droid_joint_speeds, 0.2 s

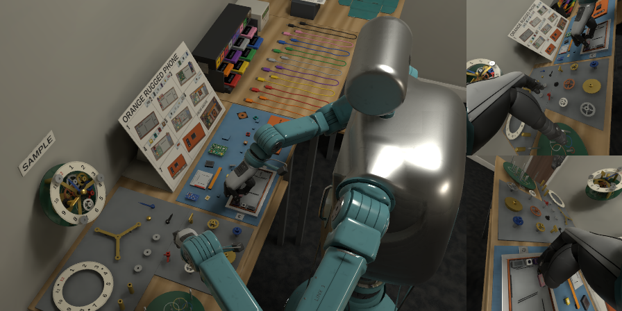R joints 33 19 -53 112 24 -75 15, 412 -2 35, 0 0 -100, 70 72 0, 0, tips 22 44 80, 17 50 125, 6 44 74. L joints 22 73 -20 123 76 -59 -3, 422 302 150, 0 0 -100, -77 64 0, 96, tips 15 12 123, 21 -106 124, 4 -106 125. Torso joints 317. Base. Camera 88 891 1253, 24 -64 -73, -94 -34 -1

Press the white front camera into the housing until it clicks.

[-0.14, 0.04, -0.06, 0.24, -0.14, -0.10, 0.11, 1.00, 0.000, 0.000, 0.000, 0.004, -0.021, -0.009, 0.000, 0.000, 0.000, 0.00, 0.00, 0.00, 0.00, 0.00, 0.00, 0.00, 0.00, 0.000, 0.000, 0.000, 0.000, 0.000, 0.000, 0.000, 0.000, 0.000, 0.001, 0.000, 0.000, 0.00]
